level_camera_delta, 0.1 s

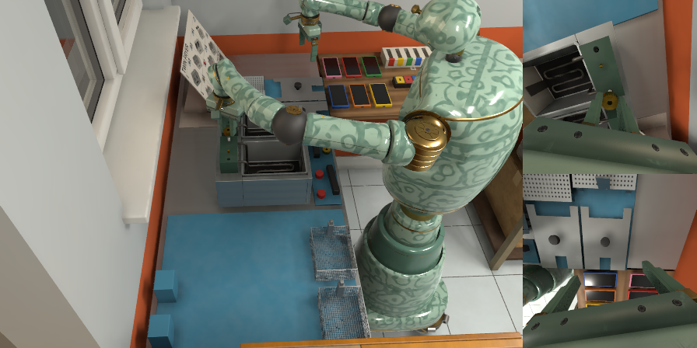R 169 1034 1558, 0 100 0, -30 0 95, 110. L -113 989 1061, 0 100 1, -88 0 47, 25. Base. Camera 1226, -1 75 66, 100 1 0

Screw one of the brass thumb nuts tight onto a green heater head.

L500507500500500500475 B500500500
